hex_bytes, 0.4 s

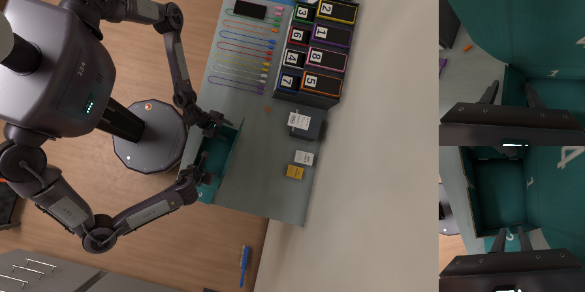R -60 1179 20, 24 97 10, 92 -19 -36, 25. L 29 1200 204, 66 74 -16, -35 10 -93, 56. Base. Camera 1246, -1 99 11, 100 1 0

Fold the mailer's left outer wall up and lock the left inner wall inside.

7FC801801800800800C467DC7C782481480581CD2B8007FF7FE
